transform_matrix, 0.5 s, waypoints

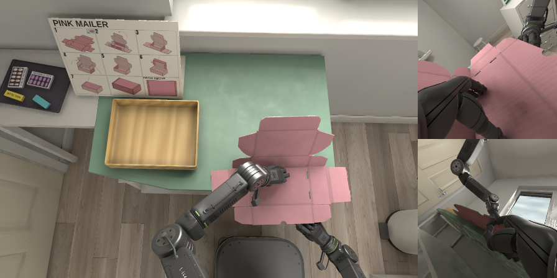R 296 -62 717, 56 69 -46, 29 36 89, 0, tips 27 65 79, 24 92 102, 5 34 54, -8 32 50, -19 31 46. L 434 39 793, 4 1 -100, -19 98 0, 81, tips 13 11 103, 18 -90 104, 4 -88 104, -10 -90 102, -23 -86 87. Base. Camera 282 252 1829, 28 1 -96, 2 -100 0
right matrix: -0.777 0.292 0.557 0.296 0.629 0.360 0.689 -0.062 0.001 0.886 -0.464 0.717; gripper: 0.000; thumb: 0.027 0.065 0.079; index: 0.024 0.092 0.102; middle: 0.005 0.034 0.054; ring: -0.008 0.032 0.050; little: -0.019 0.031 0.046
left matrix: -0.981 -0.188 0.037 0.434 -0.188 0.982 0.008 0.039 -0.038 0.001 -0.999 0.793; gripper: 0.081; thumb: 0.013 0.011 0.103; index: 0.018 -0.090 0.104; middle: 0.004 -0.088 0.104; ring: -0.010 -0.090 0.102; little: -0.023 -0.086 0.087
base: 0.000 0.000 0.000

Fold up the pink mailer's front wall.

right matrix: -0.782 0.372 0.500 0.322 0.623 0.465 0.629 -0.067 0.002 0.803 -0.596 0.785; thumb: 0.027 0.066 0.080; middle: 0.005 0.034 0.055; ring: -0.009 0.032 0.050
left matrix: -0.982 -0.188 0.031 0.433 -0.188 0.982 0.022 0.040 -0.035 0.016 -0.999 0.786; index: 0.018 -0.089 0.104; middle: 0.002 -0.091 0.106; little: -0.023 -0.089 0.085
